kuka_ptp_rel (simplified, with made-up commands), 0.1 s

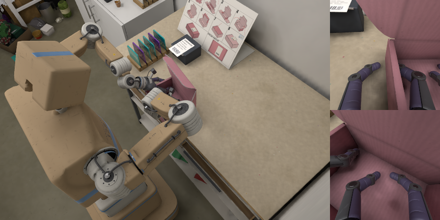R joints 97 1 -115 105 -58 -42 -101, 454 -18 868, 62 22 -75, 34 -94 0, 21, tips 0 -19 145, 0 19 146. L joints 83 26 -111 113 -32 -63 -128, 489 106 864, 77 -21 -60, -18 -98 11, 24, tips 0 23 146, 0 -18 145. Torso joints 471. Base. Camera 60 -624 1968, 25 48 -84, 79 -60 -11

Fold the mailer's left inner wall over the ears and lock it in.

R: PTP_REL {A1 0.00, A2 -0.07, A3 0.01, A4 0.12, A5 -0.16, A6 -0.11, A7 0.22}
R: GRIP(24.2)
L: PTP_REL {A1 0.17, A2 -0.05, A3 0.00, A4 0.00, A5 -0.30, A6 0.25, A7 0.10}
L: GRIP(29.6)
L: SET_index({index_x 0.0, index_y 1.2, index_z -0.4})
